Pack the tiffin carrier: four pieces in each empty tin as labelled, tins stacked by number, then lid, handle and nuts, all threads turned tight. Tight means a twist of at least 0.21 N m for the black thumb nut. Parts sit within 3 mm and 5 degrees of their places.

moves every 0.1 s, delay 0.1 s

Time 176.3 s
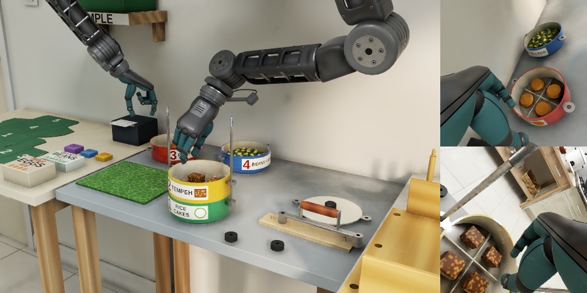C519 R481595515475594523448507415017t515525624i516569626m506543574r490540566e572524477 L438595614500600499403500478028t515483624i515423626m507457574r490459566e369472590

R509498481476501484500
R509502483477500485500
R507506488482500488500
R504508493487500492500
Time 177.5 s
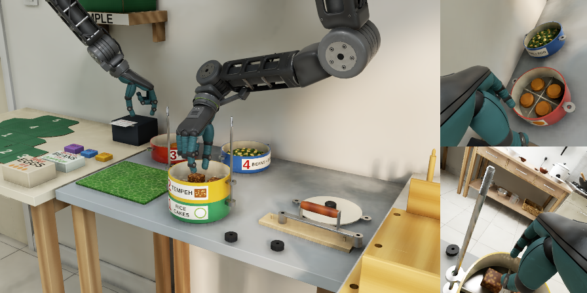C519 R487600505504598480446485417017t515525624i516569626m506543574r490540566e561528486 L438595614500600499403500478028t515483624i515423626m507457574r490459566e369472590

R500529499
R500525500
R500519500
R500510500
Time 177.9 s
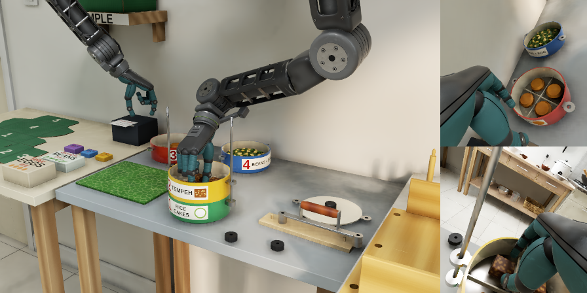C519 R487609504504598480446485417017t515525624i516569626m506543574r490540566e558529487 L438595614500600499403500478028t515483624i515423626m507457574r490459566e369472590

hold
hold
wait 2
Rt500504501i500494500
Rt500504500
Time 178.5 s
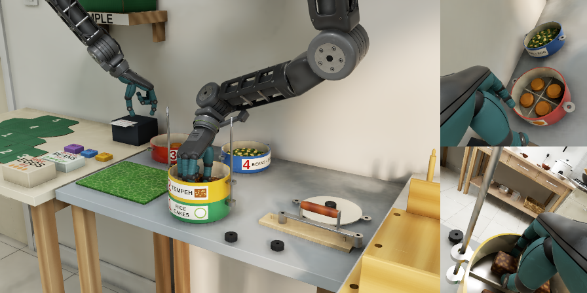C519 R487611504504598480446485417015t515525624i516568626m506543574r490540566e557529488 L438595614500600499403500478028t515483624i515423626m507457574r490459566e369472590

Rt500505500i500494500
Rt500504499i500495499
Rt500505499i500495498m500500498r500500498
R500499500m500500497r500500497
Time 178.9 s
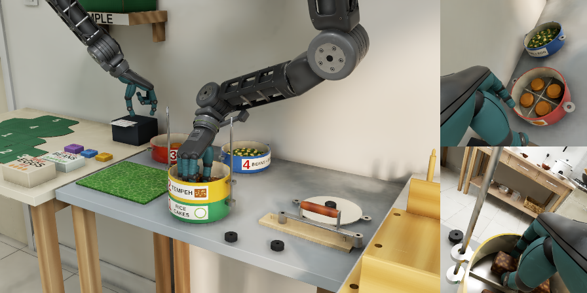C519 R487611504504598480446485417013t515527625i515566626m506543574r490540566e557529488 L438595614500600499403500478028t515483624i515423626m507457574r490459566e369472590

R500498500m500500497r500500497
R500498500m500500497r500500497
hold
hold
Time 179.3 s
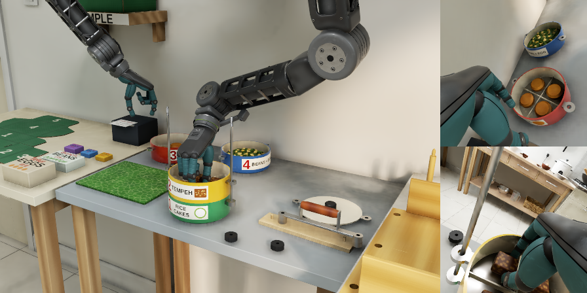C519 R487610504504598480446485417013t515527625i515565625m506543570r490540562e558529488 L438595614500600499403500478028t515483624i515423626m507457574r490459566e369472590

R500500501500498500500
R500501501500497500500
hold
R500501500500499500500m500500499r500501499
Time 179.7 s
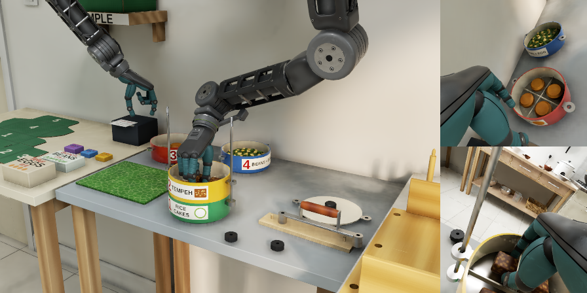C519 R487611505504598480448485416013t515527625i515565625m506543569r490540561e557529488 L438595614500600499403500478028t515483624i515423626m507457574r490459566e369472590

hold
hold
hold
Rt500502500i500498500
Rt500499500i500499500
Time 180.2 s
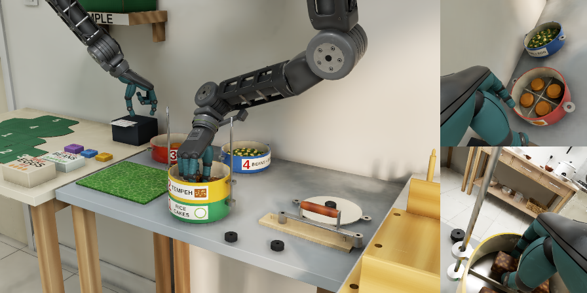C519 R487611505504598480448485416013t515527625i515566625m506543569r490541560e557529489 L438595614500600499403500478028t515483624i515423626m507457574r490459566e369472590

Rt500498500i500502500
Rt500497500i500503500
hold
hold
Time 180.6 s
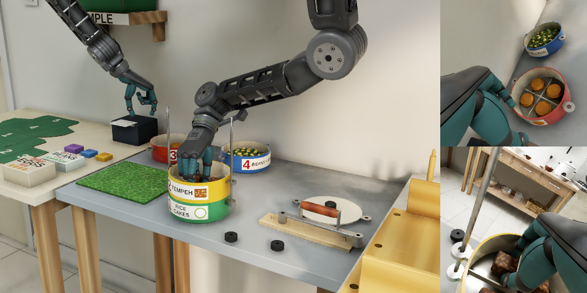C519 R487611505504598480448485416016t515525625i515568626m506543569r490541560e557529489 L438595614500600499403500478028t515483624i515423626m507457574r490459566e369472590

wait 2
R501499500t500497500
R501497500
R500492500t500497500
R500483500
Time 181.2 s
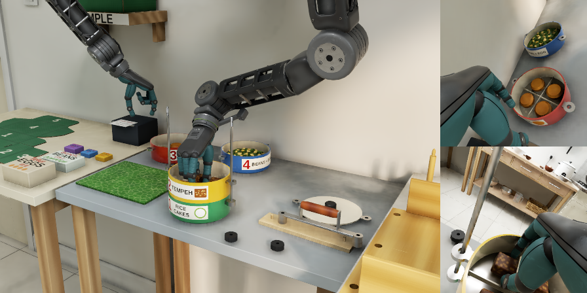C519 R487610505504598480448485416018t515523625i515569626m506543569r490541560e557529488 L438595614500600499403500478028t515483624i515423626m507457574r490459566e369472590

R497472500t500501500m500500502r500499502
R492464499r500499504
R482464498504500501500t500502500m500500502r500499504
R471471496510501503500m500500502r500500503
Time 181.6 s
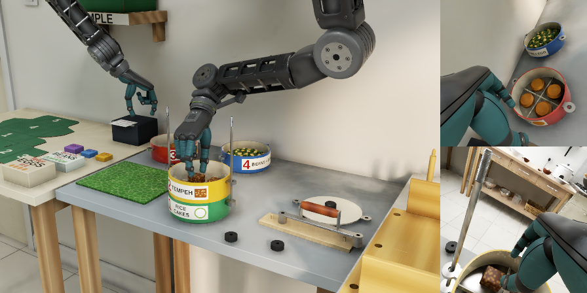C519 R485598504504598481448486416018t515523625i515569626m506543570r490540563e560528487 L438595614500600499403500478028t515483624i515423626m507457574r490459566e369472590

R468480496511501504500m500500502r500500502
R474489499t500501500m500500502
R484495503m500500502
hold
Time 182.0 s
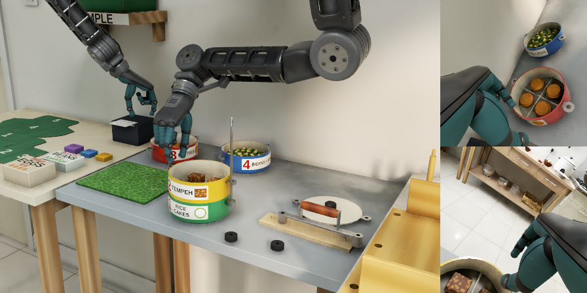C519 R473590504500600492448493415017t515524625i515569626m506543572r490540566e558529486 L438595614500600499403500478028t515483624i515423626m507457574r490459566e369472590

R499500500500500500500m500501502
hold
hold
hold
R508503498499500499500
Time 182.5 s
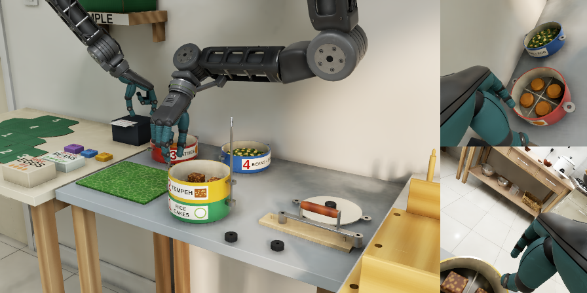C519 R472590505500600492448493415017t515525625i515569626m506544574r490540566e557529487 L438595614500600499403500478028t515483624i515423626m507457574r490459566e369472590

R516506496497499499500e507499494
R526509498494499498500
R529511501493499498500
R526511506494499498500
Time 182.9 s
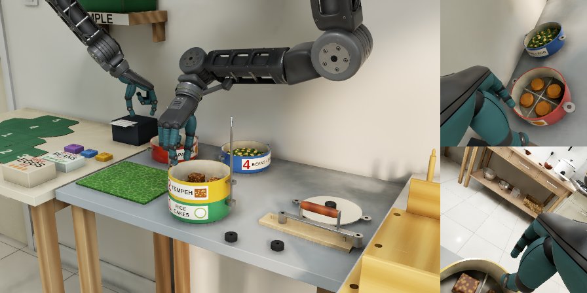C519 R478592503502599488448490415017t515525625i515569626m506544574r490540566e559529485 L438595614500600499403500478028t515483624i515423626m507457574r490459566e369472590

R518509506495499498500
R508505504496499499500
hold
hold
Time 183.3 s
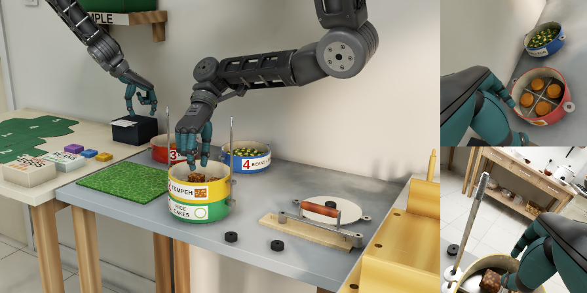C519 R486596505504598480449485415017t515525625i515569626m506544574r490540566e561528487 L438595614500600499403500478028t515483624i515423626m507457574r490459566e369472590

hold
R500509500
R500520500
R500527500
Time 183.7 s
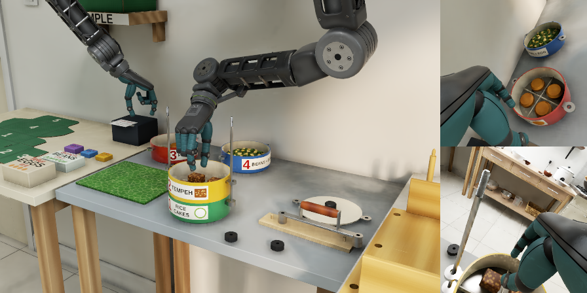C519 R486597505504598480449485415017t515525625i515569626m506544574r490540566e561528487 L438595614500600499403500478028t515483624i515423626m507457574r490459566e369472590

R500529500
R500525500
R500518499
R500510499
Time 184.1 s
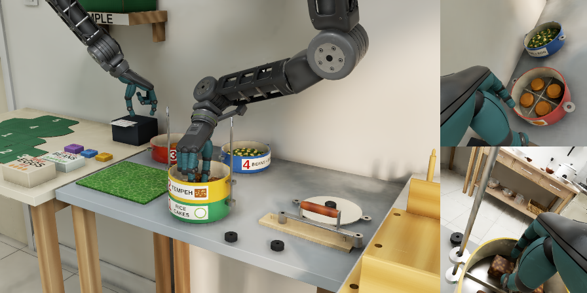C519 R486609505504598480449485415017t515525625i515569626m506544574r490540566e556529489 L438595614500600499403500478028t515483624i515423626m507457574r490459566e369472590

hold
R500500501t500499500
hold
hold
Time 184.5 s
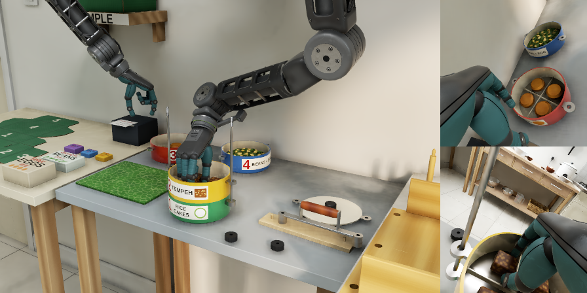C519 R486611505504598480449485415016t515526624i515569626m506544574r490540566e556529489 L438595614500600499403500478028t515483624i515423626m507457574r490459566e369472590

Rt500498500
hold
hold
R501500501t500497500
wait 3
Rt500503501i500494500
hold
Rt500504500i500493500
Ri501495499m500500499
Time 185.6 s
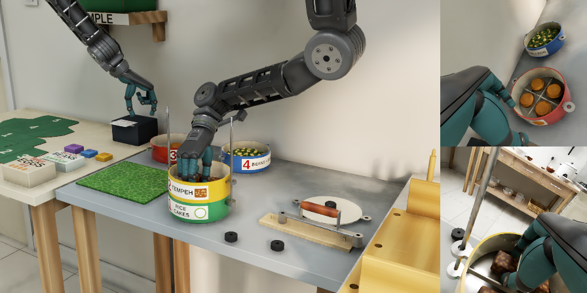C519 R487611505504598480449485415014t515527625i515567626m506544574r490540566e556529489 L438595614500600499403500478028t515483624i515423626m507457574r490459566e369472590

Rt500504498i501494498m500500497r500501498
Rr500500497
R500499500m500500497r500500497
R500497500t501504499i501496499m500500497r500500497
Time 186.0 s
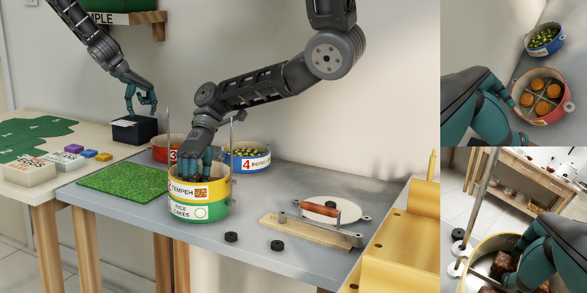C519 R487611505504598480449485415013t515526624i515565626m507544572r490541564e556529489 L438595614500600499403500478028t515483624i515423626m507457574r490459566e369472590

hold
hold
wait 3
R499500499
hold
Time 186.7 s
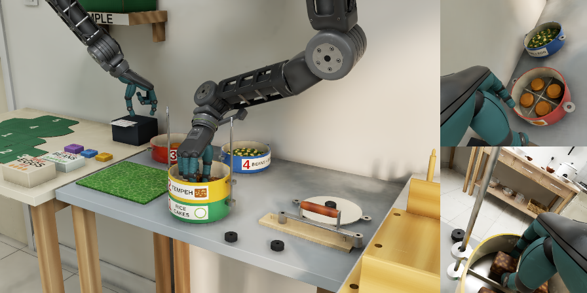C519 R487610505504598480449485415013t515526624i516565625m507544569r490541561e556529489 L438595614500600499403500478028t515483624i515423626m507457574r490459566e369472590

hold
hold
R501500500
R501501499500502500500
hold
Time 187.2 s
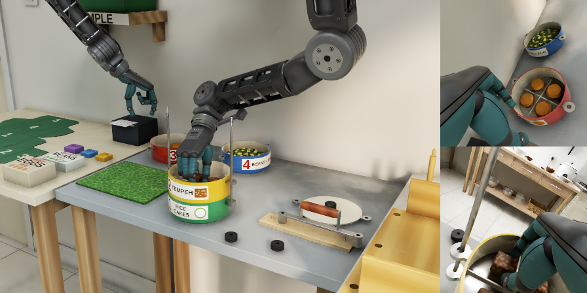C519 R487610505504598480449485415013t515526624i516565625m507544569r490541561e557529488 L438595614500600499403500478028t515483624i515423626m507457574r490459566e369472590

R501501500
hold
hold
hold
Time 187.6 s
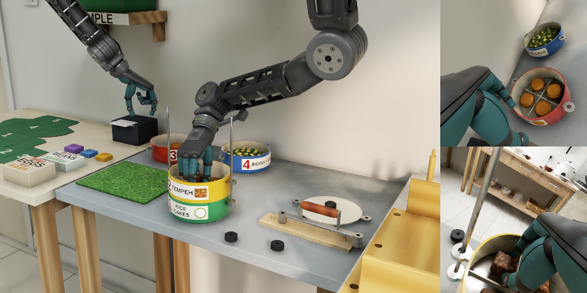C519 R487611505504598480448485416013t515526624i516565625m507544569r490541561e557529488 L438595614500600499403500478028t515483624i515423626m507457574r490459566e369472590

Ri500498499m500500499
Rt500501500i500499500
Rt500499500i500501500m500500501
Rt500498500i500501500m500500501
Ri500501500
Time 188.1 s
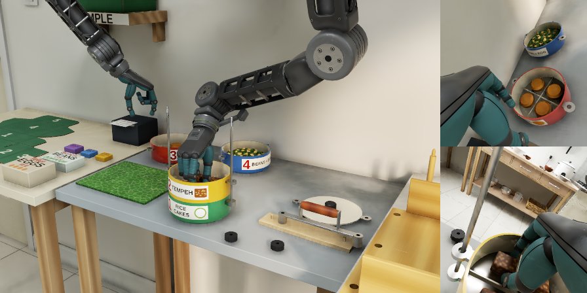C519 R487611505504598480448485416015t515525624i516566626m507544569r490541561e557529488 L438595614500600499403500478028t515483624i515423626m507457574r490459566e369472590

hold
R500499500t500499500
R500498500
R500495500
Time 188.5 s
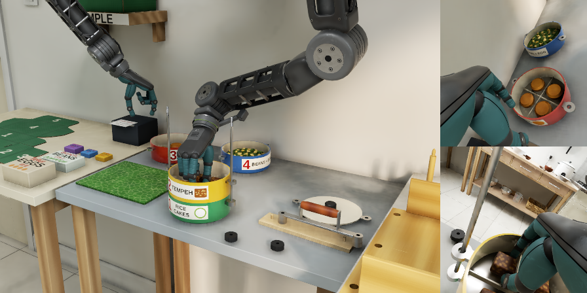C519 R487610505504598480448485416016t515524624i516567626m507544570r490541561e557529488 L438595614500600499403500478028t515483624i515423626m507457574r490459566e369472590

R500487500t500501500i500502500m500500502r500500502
R499478500m500499503r500500504
R495468499m500499503
R489463498502500500500m499500502
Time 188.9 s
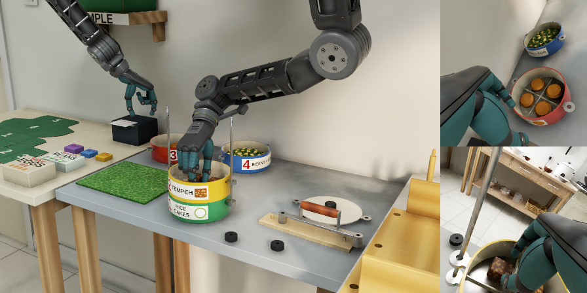C519 R487605505504598480448485416017t515525624i516569626m507544571r490541563e559529487 L438595614500600499403500478028t515483624i515423626m507457574r490459566e369472590

R477467497507500502500i499500500m499500502r500500501
R468475496511501503500
R469485498509501503500m500500501r500500501
R479493501
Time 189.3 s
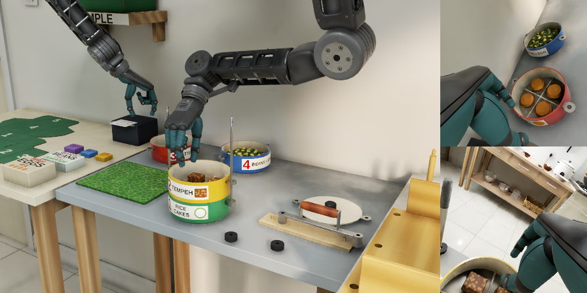C519 R478592504502599489448491415016t515525624i515569626m506543574r490541565e560529485 L438595614500600499403500478028t515483624i515423626m507457574r490459566e369472590

R490498503
hold
hold
hold
